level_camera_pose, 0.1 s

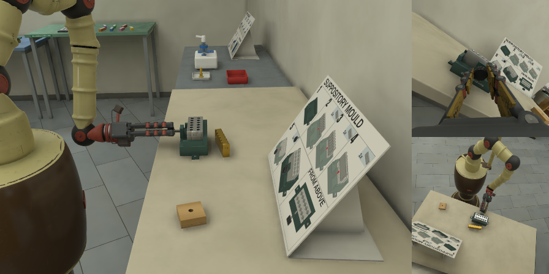R -136 488 1034, 100 -2 1, 0 -61 -79, 32. Base. Camera 1426, -1 45 90, 100 2 0
R466622508600498501500439421032 B500500500

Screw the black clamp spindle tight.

R466623508600500500500482402020
